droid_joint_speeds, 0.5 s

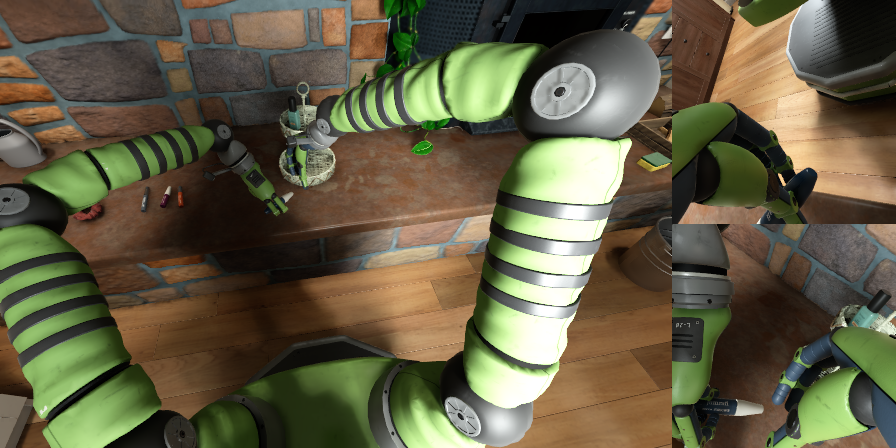R joints -20 27 3 105 -31 21 25, 622 -13 243, -6 14 -99, 94 35 -1, 49, tips 15 9 146, 23 73 144, 7 73 144. L joints 24 56 54 87 -29 68 -114, 631 81 137, 26 -17 -95, 78 61 11, 20, tips 16 -25 147, 23 -60 144, 6 -61 144. Torso joints 76. Camera 47 -12 762, 61 -10 -79, -17 -99 0

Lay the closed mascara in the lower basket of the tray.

[0.00, 0.00, 0.00, 0.00, 0.00, 0.00, 0.00, 0.59, 0.000, 0.000, 0.000, 0.000, 0.000, 0.000, 0.000, 0.000, 0.000, 0.21, 0.24, 0.11, -0.15, 0.26, -0.27, 0.01, 0.96, 0.000, 0.000, 0.000, 0.000, 0.000, 0.000, 0.000, 0.000, 0.000, 0.000]
